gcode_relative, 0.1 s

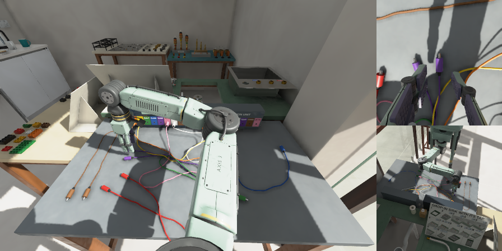R 676 266 52, 0 3 -100, 100 -8 0, 42. Base. Camera 241 2 516, 77 2 -63, 2 -100 0

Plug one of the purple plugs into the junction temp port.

G91 G1 X0.0 Y0.7 Z-9.2 A0.0 B0.0 C0.0 S26.7
